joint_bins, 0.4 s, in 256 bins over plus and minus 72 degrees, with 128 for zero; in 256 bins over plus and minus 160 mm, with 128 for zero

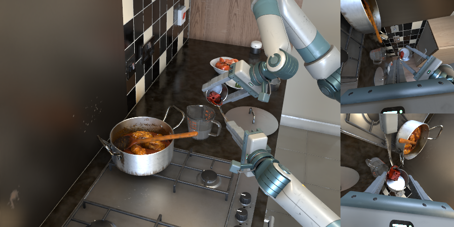R joints 147 33 -131 130 -90 98 15, 525 -343 254, 39 -66 -64, 73 -20 66, 76. L joints 75 21 -73 100 -45 29 36, 547 -204 221, -16 -99 -4, 0 -4 100, 1. Torso joints 655. Camera 1140 540 881, -38 -74 -55, -90 44 2

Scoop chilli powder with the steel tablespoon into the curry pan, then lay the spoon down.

129 144 137 127 131 122 127 132 139 130 123 128 127 130 136 0 128
